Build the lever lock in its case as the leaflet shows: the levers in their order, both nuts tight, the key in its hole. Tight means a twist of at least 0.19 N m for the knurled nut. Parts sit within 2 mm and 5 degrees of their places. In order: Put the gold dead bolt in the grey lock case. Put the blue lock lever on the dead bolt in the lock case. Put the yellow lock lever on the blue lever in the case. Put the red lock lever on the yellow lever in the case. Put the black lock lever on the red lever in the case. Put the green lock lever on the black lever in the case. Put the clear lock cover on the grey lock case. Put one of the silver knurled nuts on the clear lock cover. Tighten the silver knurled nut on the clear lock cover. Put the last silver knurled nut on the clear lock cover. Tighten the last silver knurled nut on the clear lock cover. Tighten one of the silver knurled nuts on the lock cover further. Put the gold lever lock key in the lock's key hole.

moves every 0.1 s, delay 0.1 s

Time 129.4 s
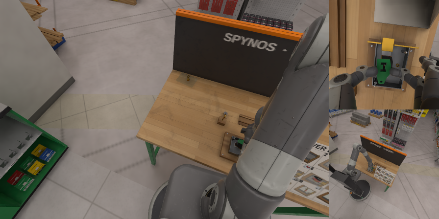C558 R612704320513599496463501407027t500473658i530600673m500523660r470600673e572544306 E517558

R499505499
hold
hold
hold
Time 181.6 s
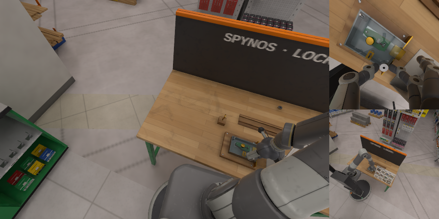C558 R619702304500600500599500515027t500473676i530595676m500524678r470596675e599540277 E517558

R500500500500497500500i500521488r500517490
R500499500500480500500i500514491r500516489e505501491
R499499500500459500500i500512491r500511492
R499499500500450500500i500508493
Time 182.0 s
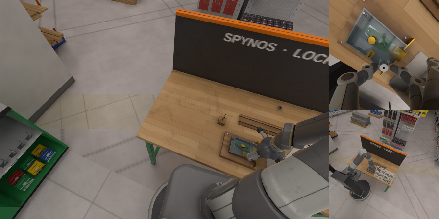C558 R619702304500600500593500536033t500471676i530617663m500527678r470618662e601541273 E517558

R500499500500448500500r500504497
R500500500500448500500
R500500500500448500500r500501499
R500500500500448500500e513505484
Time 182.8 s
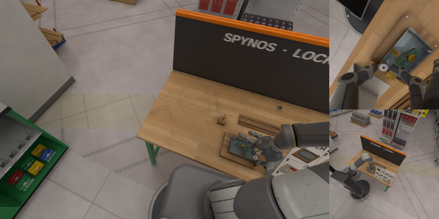C558 R619702304500600500459500591033t500471676i530625657m500527678r470624657e610544261 E517558

R500500499500449500500e510507485
R500500499500450500500
R500500500500450500500t500503500m500497500
R500501501500450500500t500505500m500495500
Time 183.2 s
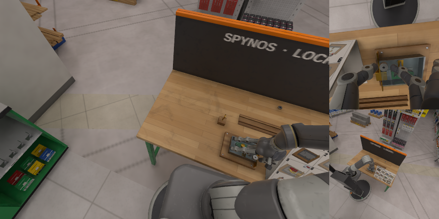C558 R619702304500600500407500536033t500471676i530625657m500527678r470624657e614547255 E517558

R500501500500452499500t500505500m500495500e508507490
R500501499500466499500t500505500m500495500
R500501500500486500500t500502500m500498500
Rt500503499i500498501m500496498r500499501
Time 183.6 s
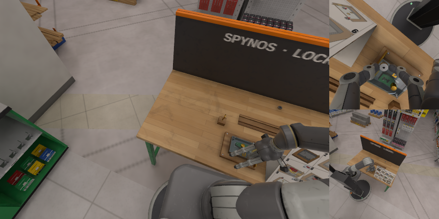C558 R619703304500600500403500477022t500476676i530625657m500521678r470624657e616550252 E517558

Rt500506498i500495504m500491497r500494505
R500500500500502500500t500509497i500493506m500486495r500493506
R500499500500516500500i500492506r500492506
R500499500500536500500t500510497i500492506m500487495r500492506
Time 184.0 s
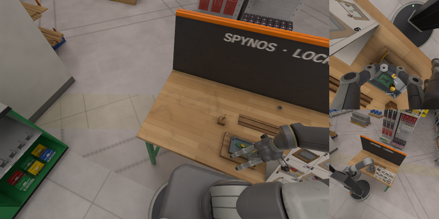C558 R619703304500600500402500480019t500477676i530619661m500520677r470619662e616549252 E517558

R499500500500547500500i500492506r500492506
R499500500500549500500t500509497i500492505m500486495r500492505
R499499501500550500500i500492505r500492505e493495509
R499499501500551500500i500492505r500492505
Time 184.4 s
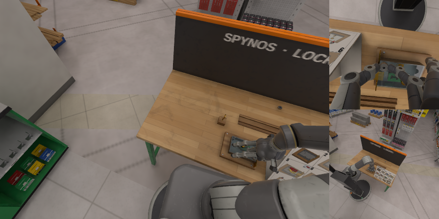C558 R619703304500600500413500549019t500477676i530609669m500519677r470609669e612547257 E517558

R499500500500552500500i500492505m500487496r500492505
R500500500500553500500i500492504r500492504
R500499501500552500500
R500499500501552500500i500495502m500487495r500495502
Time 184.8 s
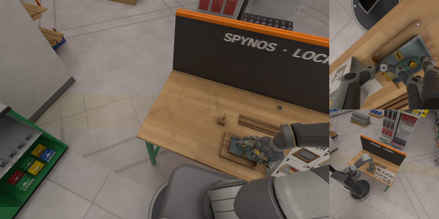C558 R619702304500600500475500597019t500477676i530599674m500519678r470599674e608544264 E517558

R500500500501552500500
R499500500500552501500
R500500500500552501500i500498501r500498501e492497511
R500500500500552500500
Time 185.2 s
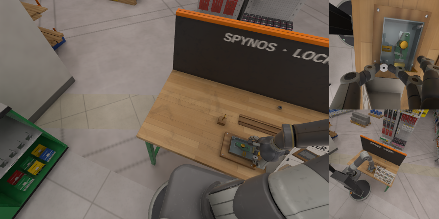C558 R619702304500600500552500585019t500477676i530596675m500519678r470596676e604542270 E517558

R499499500500552500500t500505499i500499500m500493498r500499500
R499499500500552500500t500501500i500501500m500500501r500501500
R500500500500539500500t500498500m500501500
R500500500500518500500t500497500m500502500
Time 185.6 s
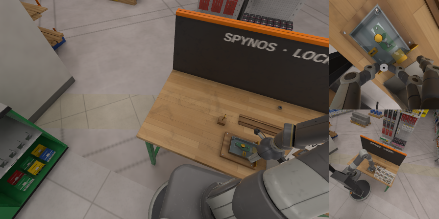C558 R619702304500600500597500524021t500477676i530596676m500521679r470596676e599540276 E517558

Rt500496500m500503499
Rt500495500i500508496m500505500r500508496
Ri500516491r500516491
Rt500498500i500516490m500503500r500516490
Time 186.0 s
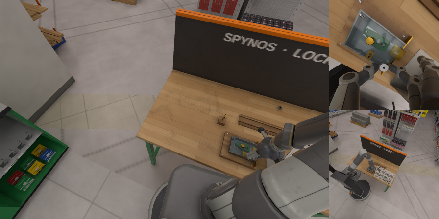C558 R619702304500600500599500516029t500472676i530601674m500525678r470600674e599540276 E517558

R500500500500499500500i500515489r500515490
R500499500500482500500i500513490r500514490e505501492
R500499500500461500500i500510492r500510492
R500499500500450500500i500507495r500505495
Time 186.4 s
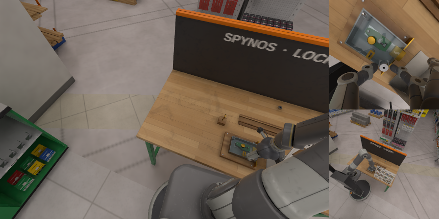C558 R619702304500600500594500535032t500471676i530620661m500527678r470621660e601541273 E517558

R500499501500447500500r500504497
R499500500500448500500
R499500500500449500500
R500500500500448500500r500502498e513505484
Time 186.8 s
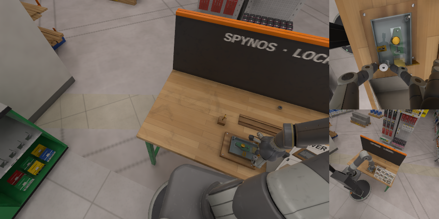C558 R619702304500600501540500592032t500471676i530625657m500527678r470624658e605542267 E517558

R500500500500448500500
R500500500500449500500
R499500500500448500500
R500500500500448500500e510507485
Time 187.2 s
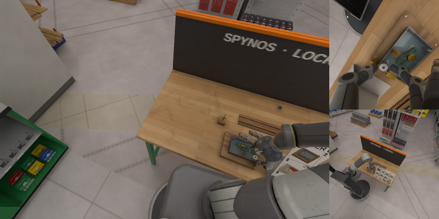C558 R619702304500600500462499593032t500471676i530625657m500527678r470625656e610545260 E517558

R500500499500448500500
R501500499500449499500
R500500500500450499500t500502500m500498500e508506488
R499501500500451500500t500506500m500495500
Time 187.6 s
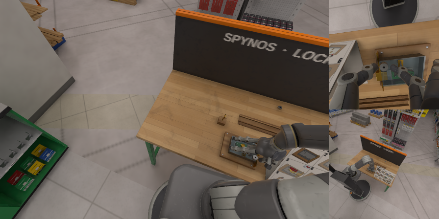C558 R619702304500600500407500537032t500471676i530625657m500527678r470625656e614547254 E517558

R501501500500451500500
R501501500500464500500t500506500m500495500
R500501500500485500500t500502500m500498500
R499500500t500504498i500499501m500495498r500498502
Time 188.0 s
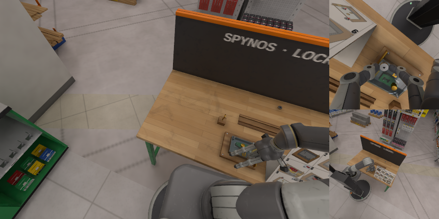C558 R619702304500600500403500477022t500476676i530625657m500522678r470625656e616549251 E517558

Rt500507497i500496504m500490496r500493506
Rt500510496i500492507m500486495r500493506
R500500500500513500500i500491507r500492506
R500500500500534500500i500492506r500492506
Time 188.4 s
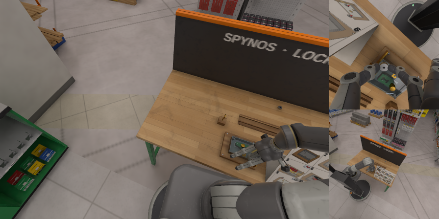C558 R619703304500600500402500480019t500477675i530619662m500520677r470619662e616549252 E517558

R499499500500547500500i500492506r500492506e494495508
R499499500500549500500i500492505r500492505
R499500500500550500500i500492505r500492505
R499500501500551500500i500494504r500492505
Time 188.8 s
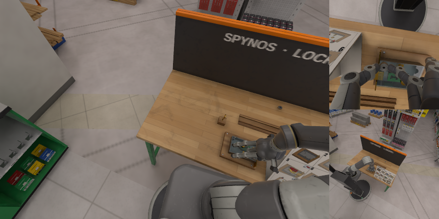C558 R619702304500600500412500547019t500478675i530608670m500520677r470609669e612547257 E517558

R499500501500552501500i500493504r500492505
R499499500500552501500r500492505e493496509
R500499500500552500500i500497501r500494503
R500500501500552500500i500497501
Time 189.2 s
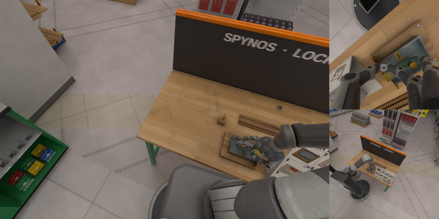C558 R619702304500600500472500596019t500477675i530601674m500519677r470600675e609544263 E517558

R499500501500552500500i500497501
R500500500500552500500i500496502r500498501
R500500500500552500500i500496502r500497501e491496511
R500499500500552500500
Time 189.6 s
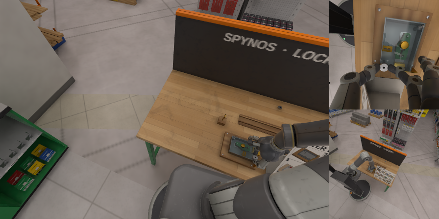C558 R619702304500600500550500587019t500477675i530597675m500519677r470597676e604542269 E517558

R500499500501552500500t500505499i500499500m500493498r500499500
R500500500501552500500t500501500i500502499m500499500r500502499
R500500500500542500500t500499500m500501500
R500500500500521500500t500497500m500502500
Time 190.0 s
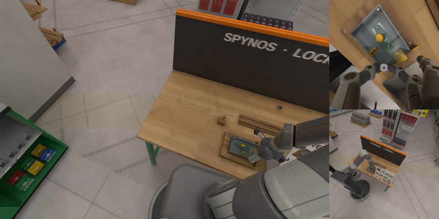C558 R619702304500600501597500526021t500477676i530596676m500521678r470595676e600541274 E517558

Rt500496500m500503500r500501500
Rt500496500m500504500
Ri500505497r500505497
Ri500516491m500503500r500516491
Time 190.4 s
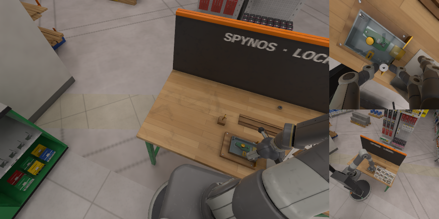C558 R619702304500600501599500515028t500473676i530598675m500524678r470597676e600541275 E517558

R500499500500490500500t500499500i500519489r500519489
R500499500500469500500t500499500i500517488r500518488
R499499500500453500500i500511491m500501500r500511491
R499499500500448500500i500508493e512503485
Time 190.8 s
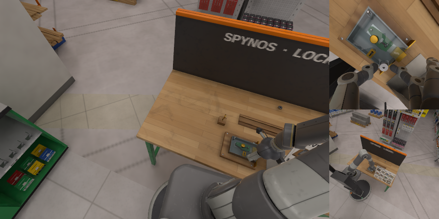C558 R619702304500600501589500545032t500472676i530617663m500526678r470617663e602541272 E517558

R500499501500448500500r500509492
R500500500500449500500
R500501500500448500500i500502499e511506485
R500500500500448500500r500504496
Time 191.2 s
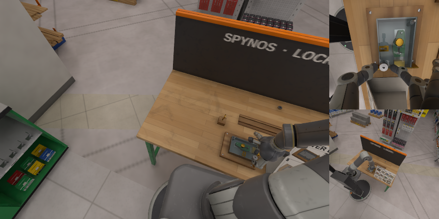C558 R619702304500600501529500596032t500471676i530624658m500527678r470623659e607543265 E517558

R500500500500448499500r500502498e511506485
R499500500500448499500r500502498
R500500500499449500500r500503497
R500500500499449500500
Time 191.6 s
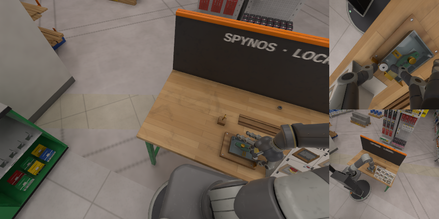C558 R619702304500600500451500587033t500471676i530625657m500527678r470623659e611546259 E517558

R500500500500449500500
R500500499500449500500e508507486
R500500499500450500500t500505500m500495500r500502498
R500501500500451500500
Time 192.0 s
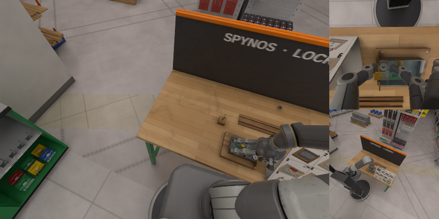C558 R619702304500600500403500526032t500471676i530625657m500527678r470622659e615548253 E517558

R500501500500458500500t500505500m500495500
R500501500500476500500t500505500m500495500r500503497
Rt500502499m500498499r500503497
Rt500504499i500497503m500494498r500501499
